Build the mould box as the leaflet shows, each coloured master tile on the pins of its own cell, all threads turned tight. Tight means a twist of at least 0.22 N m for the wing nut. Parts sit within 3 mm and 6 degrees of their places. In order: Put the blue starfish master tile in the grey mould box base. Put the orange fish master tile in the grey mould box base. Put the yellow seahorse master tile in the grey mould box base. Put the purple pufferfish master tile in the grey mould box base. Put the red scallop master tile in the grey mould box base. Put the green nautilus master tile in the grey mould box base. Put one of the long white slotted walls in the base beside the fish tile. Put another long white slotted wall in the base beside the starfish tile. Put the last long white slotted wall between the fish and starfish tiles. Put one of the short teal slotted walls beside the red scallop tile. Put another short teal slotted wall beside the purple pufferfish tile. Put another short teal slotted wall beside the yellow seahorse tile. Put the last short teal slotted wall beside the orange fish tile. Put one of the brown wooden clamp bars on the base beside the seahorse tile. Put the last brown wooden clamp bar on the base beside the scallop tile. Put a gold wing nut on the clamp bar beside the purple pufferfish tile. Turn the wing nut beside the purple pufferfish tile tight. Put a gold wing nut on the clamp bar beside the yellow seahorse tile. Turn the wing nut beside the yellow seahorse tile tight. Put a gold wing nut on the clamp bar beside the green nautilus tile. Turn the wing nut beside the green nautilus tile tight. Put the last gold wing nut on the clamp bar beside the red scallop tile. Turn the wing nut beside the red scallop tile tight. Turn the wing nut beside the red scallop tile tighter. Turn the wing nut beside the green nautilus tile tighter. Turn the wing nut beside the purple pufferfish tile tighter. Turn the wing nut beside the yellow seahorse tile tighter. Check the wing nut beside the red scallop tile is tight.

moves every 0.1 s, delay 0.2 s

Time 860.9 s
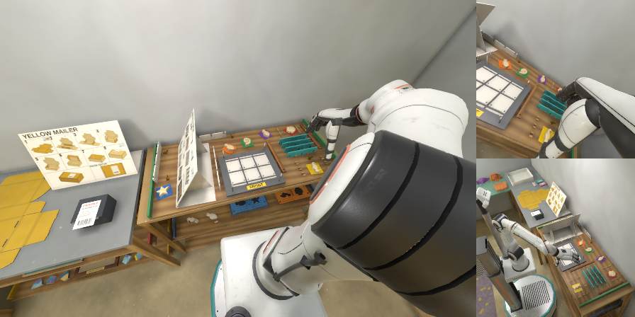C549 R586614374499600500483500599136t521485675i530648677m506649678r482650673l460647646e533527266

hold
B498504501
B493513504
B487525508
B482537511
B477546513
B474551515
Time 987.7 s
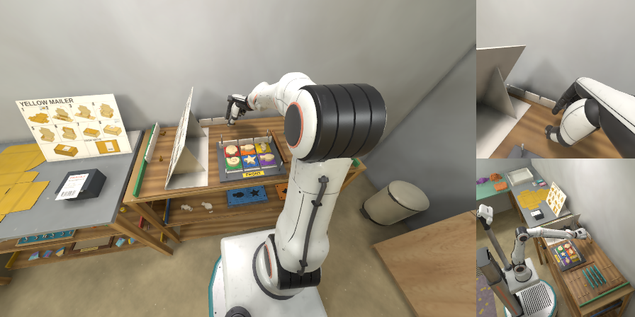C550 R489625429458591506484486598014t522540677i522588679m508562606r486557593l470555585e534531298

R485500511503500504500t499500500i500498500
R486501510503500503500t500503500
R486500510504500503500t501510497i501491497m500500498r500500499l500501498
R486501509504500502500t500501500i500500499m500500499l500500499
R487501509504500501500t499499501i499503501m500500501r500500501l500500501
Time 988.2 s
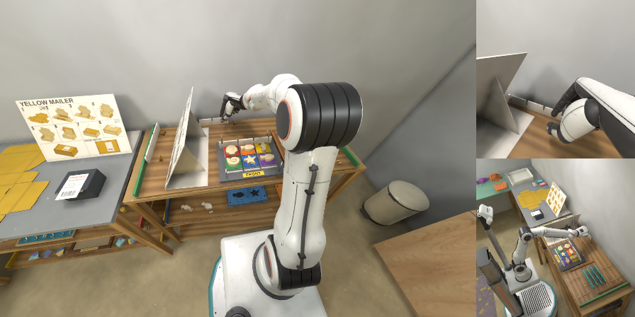C550 R480625436452587510484480597003t522548677i523583679m508562605r486557593l470555584e533534305

R487502508503500501500i499506502
R487502508503500501500
R488502508504500501500t500501500
R488503508504501500500
R488502508504501500500
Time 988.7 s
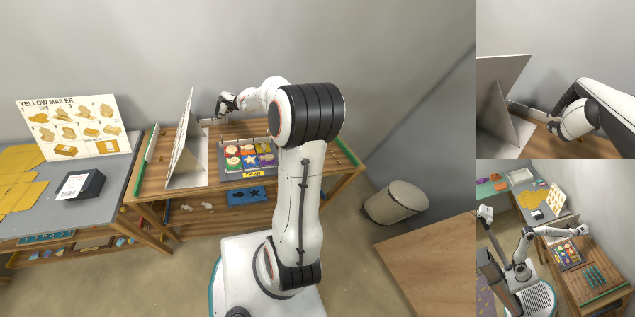C550 R472627441450586514483474595002t521549677i523583678m509562605r486557594l470555585e530536310

R488503507504501500500
R488503507504500500500
R488502508504500500500
R489502509504501500500
R488502508504501500500
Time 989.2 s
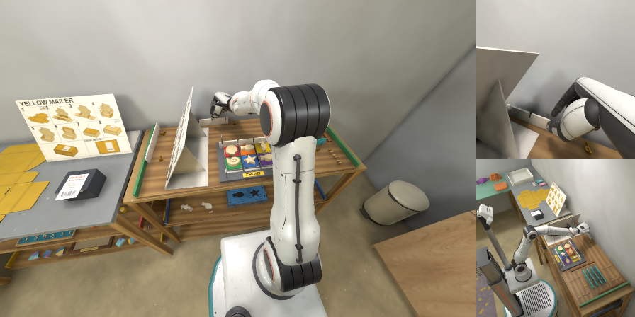C550 R465629446451585520484468593001t521550677i523583678m509562606r486557594l470555585e527539314

R489502507504500500500
R490503507504500500500
R490503506503501501500
R490504506503501500500
R491503506
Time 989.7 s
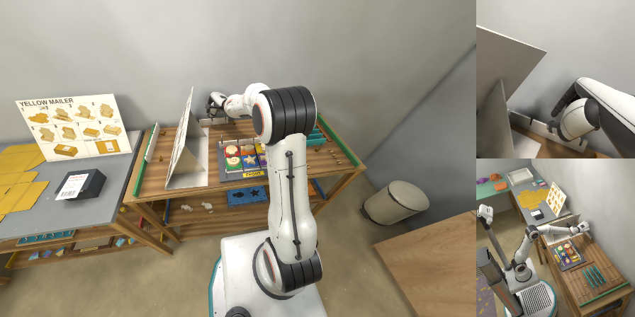C550 R459631451451583526484462591001t521550677i523583678m509562606r486557594l470555585e524542318

R492503505503500500500
R493504504
R494504504502501500500
R494503504502501500500
R496502502502500500500
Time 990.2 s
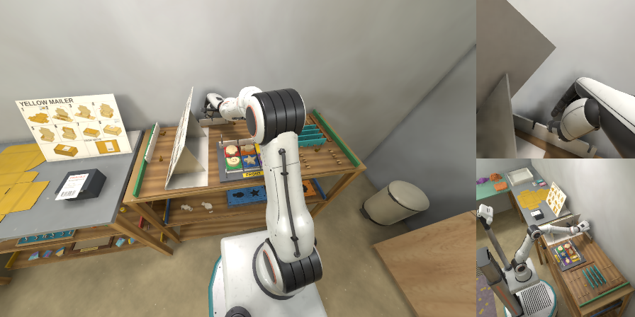C550 R454633454452582530484459590001t521550677i523583678m509562606r486557594l470555585e521545321

R498500502
hold
Rm500502502
hold
R499501500
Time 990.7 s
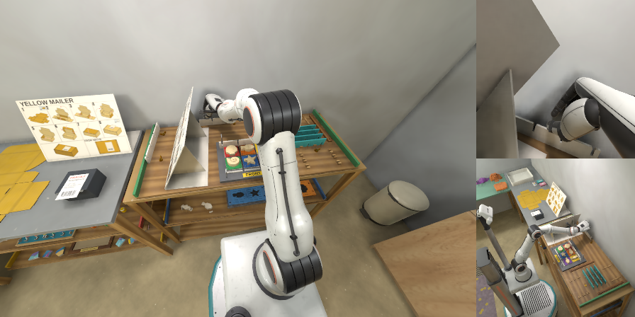C550 R452635456452581533486456589000t521550677i523583678m509560604r486557594l470555585e520546323

R499507500m500503503
R498513500
R498519500m500503504
R499519500
R499517500
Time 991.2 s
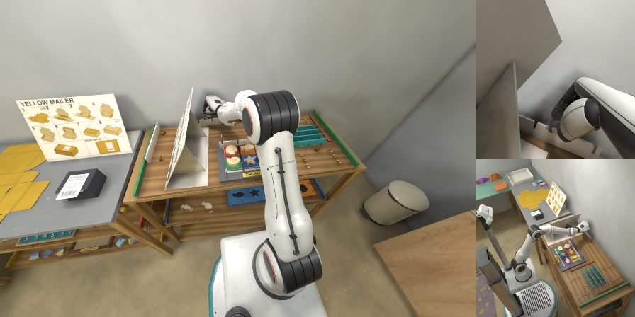C549 R452637456452581534486455588001t521550677i522583678m509561604r486557594l470555585e519547324

R499514500497498501500m499503503
R499512500
R499511500
R499507498
R500505495
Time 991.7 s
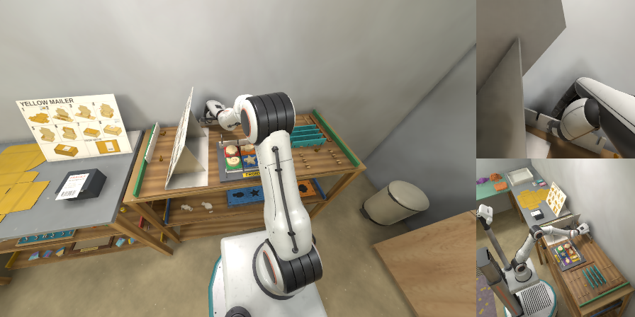C549 R452644456452581534486455588001t521550677i522583678m508562606r486557594l470555585e519549326

R500503494
R501501494
R501499495m501499499
hold
Rm500498498
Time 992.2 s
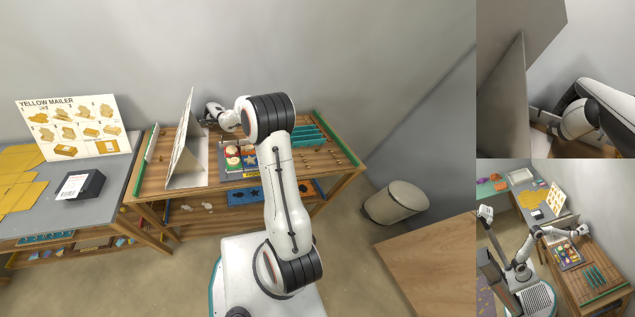C550 R452646453451581532485456589002t521550677i522583678m508564608r486557594l470555585e519549326

hold
Rt500504500i500496500
Rt500506500i500495500
Ri501494500
Rt500505500i501494500
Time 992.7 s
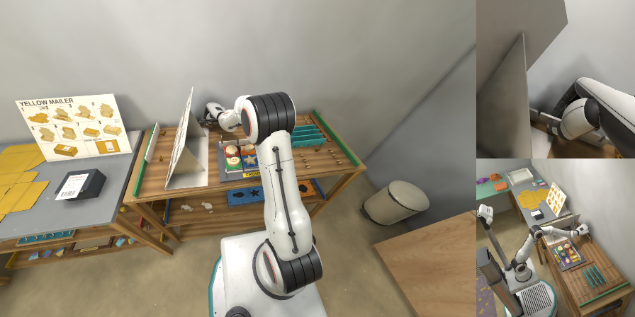C550 R452646453451582531485457589000t521552677i523581678m509562606r486557594l470555585e519549326

Rt501504498i501496498m500500499r500500499l500500499
Rt501510496i501491496m500500496r500500496l501501497
Rt501515494i502486494m500499495l501501496
Rt501515495m500500495r500500496l501501496
R502497499t502514495m500500495r500500496l501501496
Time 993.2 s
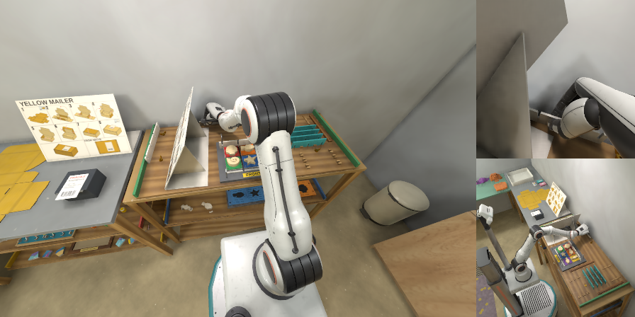C550 R452646453451582531485457589000t521555676i523578678m509562603r486557591l470556583e519549326

R506495500m501500496r500500496
R510492501m500500496r500501496l500501497
R512489501499500500500m500500496r500501496l500500497
R511486500497500499500m500500496r499501496l500501497
R512484499496500499500m500500496r499501496l500501497
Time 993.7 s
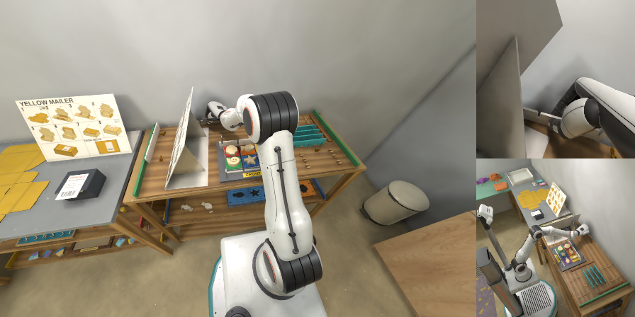C550 R455644453451582531485457589000t521556676i523577678m509562596r486558585l470558577e520548325

R515484498496500499500m500501496l500501497
R521486496495500499500m500501497r500502498l500501498
R525487495494500499500
R527489494493500499500
R527489493493500499500m500501499r499501499
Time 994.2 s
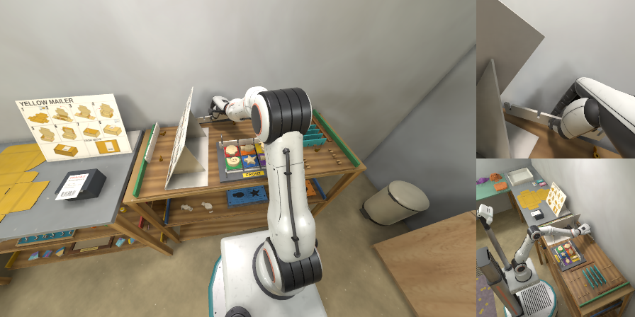C550 R463637452453585524484465592000t521556676i523577678m509563590r486560580l469559573e524544321

R528489491493500499500
R528488490493499499500
R528488489493499498500
R528487489493500498500
R527486488493500499500
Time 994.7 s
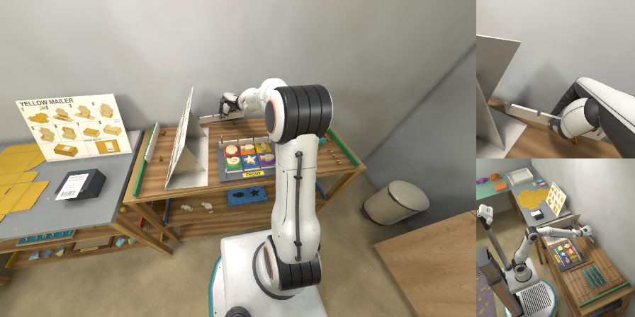C550 R478631448454588514484477596000t521556676i523577678m509564589r485560580l469560572e530540317

R528485487493499499500
R526485487493499499500
R524486489493499499500
R518490491495499499500
R512493493497500499500
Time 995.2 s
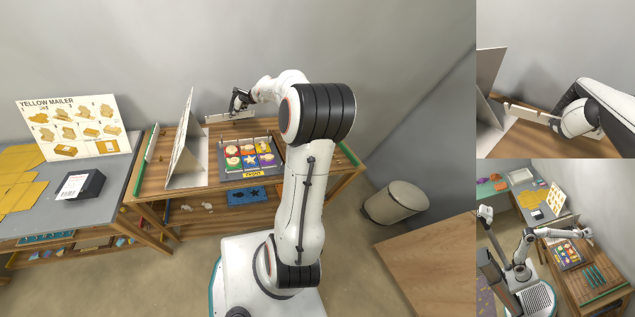C550 R493624441456590503484489598000t521556676i523577678m509564589r485560579l469560572e535537311

R506496496498500499500
hold
hold
hold
Rt503514496
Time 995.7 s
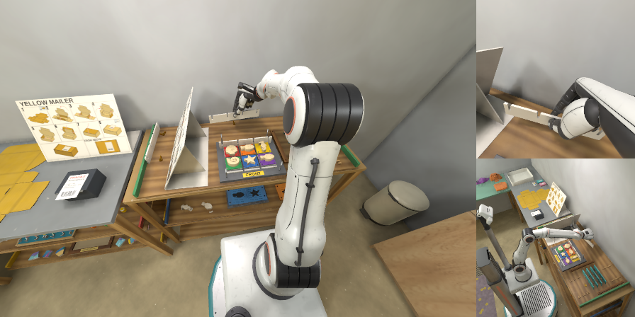C550 R498622439457590499483493598000t521556676i523577678m509564589r485560579l469560572e537536309

hold
R499499499
hold
hold
hold
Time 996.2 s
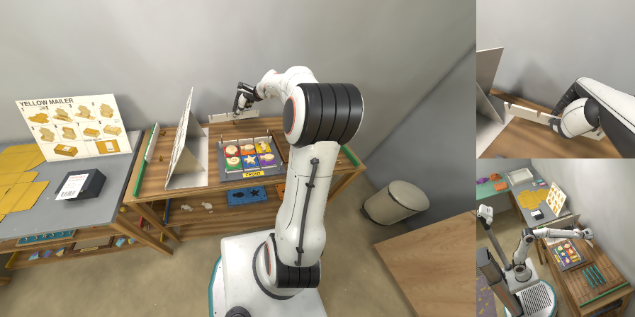C550 R497622439457590499483493598000t521556676i523577678m509564589r485560579l469560572e536536309

R504492497
R509487494
R518486487
R527490481500501500500
R537494475
R543498471500501500500
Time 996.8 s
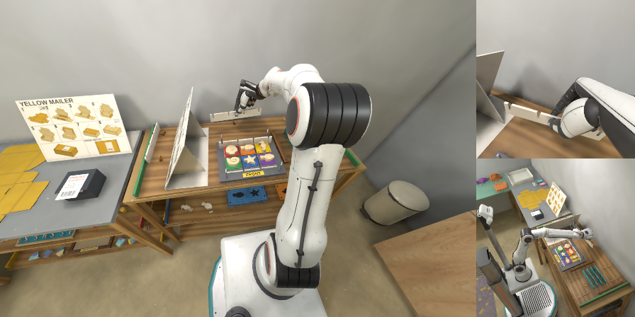C550 R501618436457590499483493598000t521556676i523577678m509564589r485560579l469560572e538534306

R546499469
R548499468499501500500
R549500467
R550500466499501499500
R549500467499501499500
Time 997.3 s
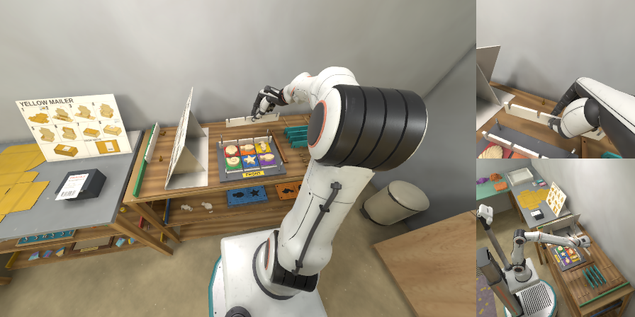C550 R524617421457590502486492599000t521556676i523577678m509564589r485560579l469560572e542530293

R548500467
R549500467498500499500
R549500467498501499500
R549500467499501500500
R548500468499501500500
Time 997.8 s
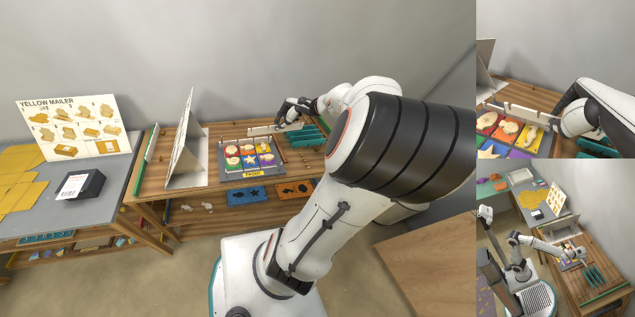C550 R551617404457590503489491599000t521556676i523577678m509564589r485560579l469560572e544528283

R547500469
R545500470498500499500
R538501475498500499500
R531500479499501499500
R522500485
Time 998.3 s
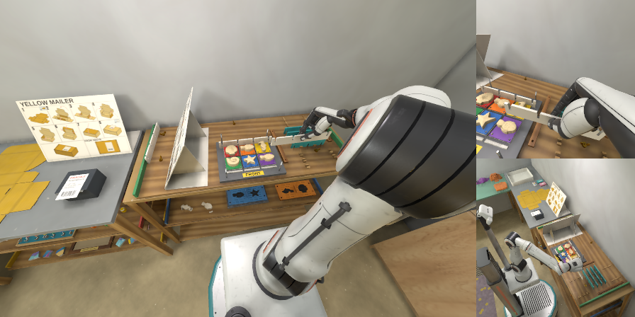C550 R577617387457590505491491599000t521556676i523577678m509564589r485560579l469560572e547528280

R515500489
R507500495t504514495
hold
hold
hold
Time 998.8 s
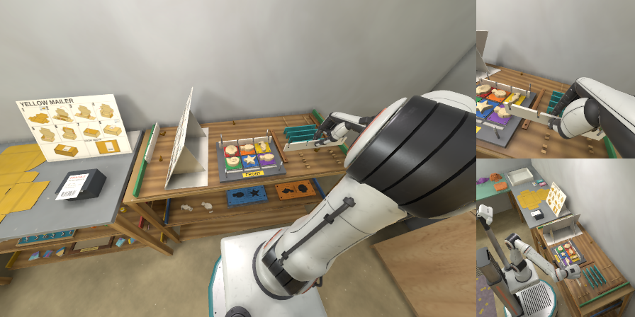C549 R588617380458591505493491599000t521556676i523577678m509564589r485560579l469560572e549528281

hold
hold
R500500500
hold
hold
hold
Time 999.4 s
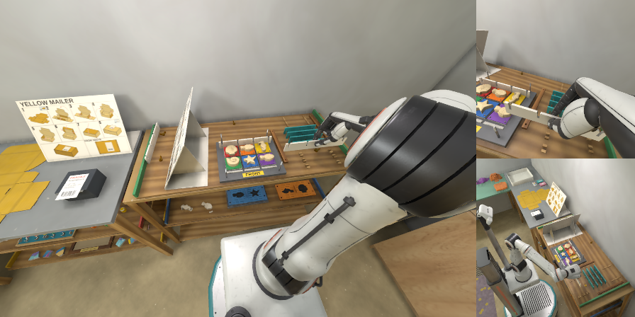C550 R588617380458591504492492599000t521556676i523577678m509564589r485560579l469560572e550528281

B500503500
B500511500
B500523500
B500535500
B500546500
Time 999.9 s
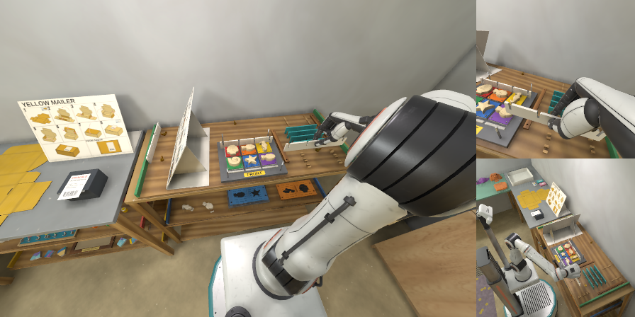C550 R588617380458591504492492599000t521556676i523577678m509564589r485560579l469560572e550528281

B500553500
B500559500
B500562499
B500564499
B499562500
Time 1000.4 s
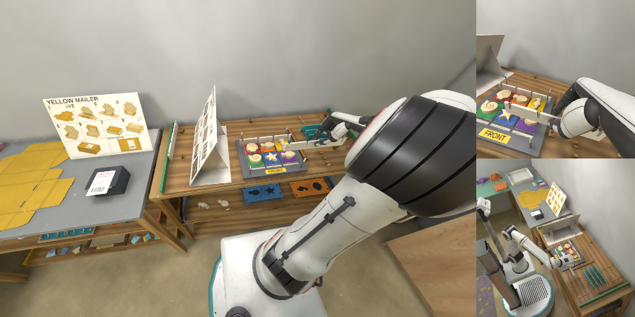C550 R588617380458591504492492599000t521556676i523577678m509564589r485560579l469560572e553528281

B499557500
B500550500
B500543500
B500532500
B500521500
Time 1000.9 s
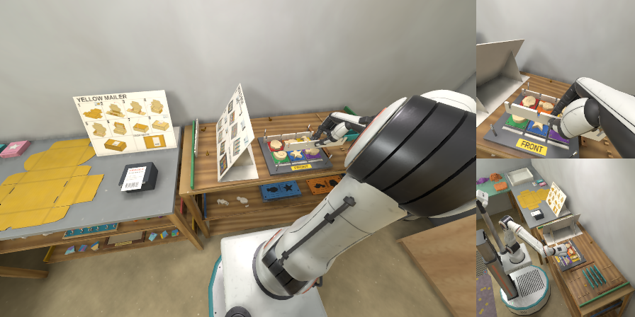C549 R589617380458591504492492599000t522556676i523577678m509564589r485560579l469560572e552528281

B500509500
hold
hold
hold
hold
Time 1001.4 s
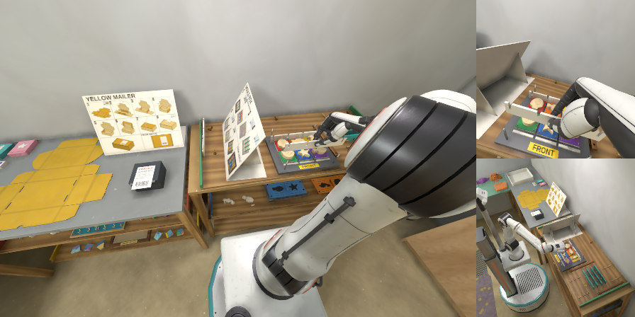C550 R588617380458591504492492599000t522556676i523577678m509564589r485560579l469560572e549528281

R498507499
R497515498
R497523498
R498527499
R498525500
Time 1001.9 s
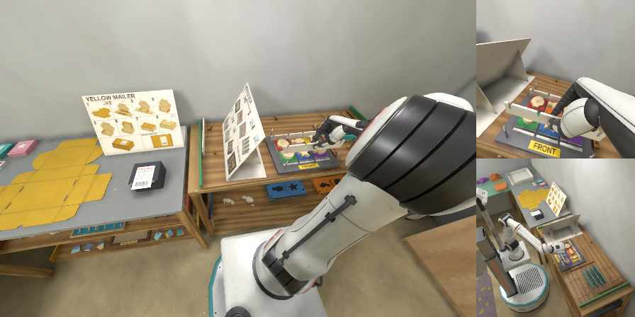C550 R588622379458591504492492599000t522556676i523577678m509564589r485560579l469560572e550528281

R499517500
R500508499
hold
hold
hold
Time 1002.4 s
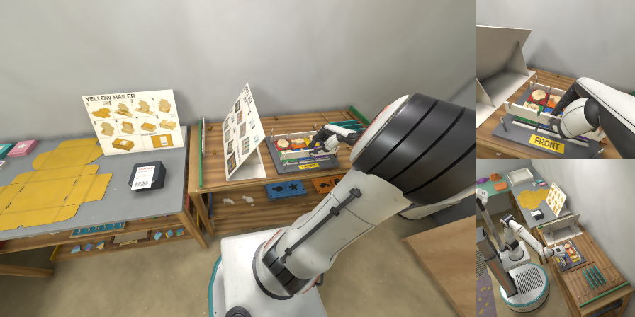C550 R587632379458591504492492599000t522556676i523577678m509564589r485560579l469560572e553529284

R500506499
R500513498499499499500
R500515498
R500512498
R500508498
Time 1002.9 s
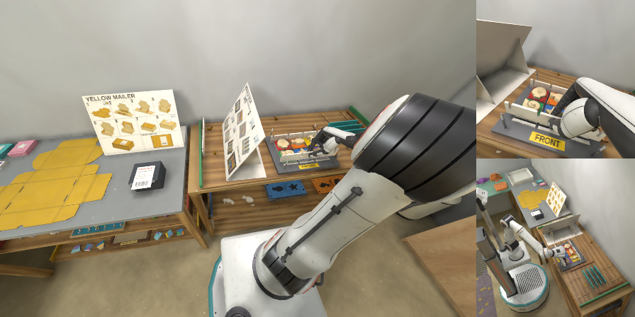C550 R588635379458591504492492599000t522556676i523577678m509564589r485560579l469560572e554530285

R500505499
R499503500
R499501501
R499501502
R499501503
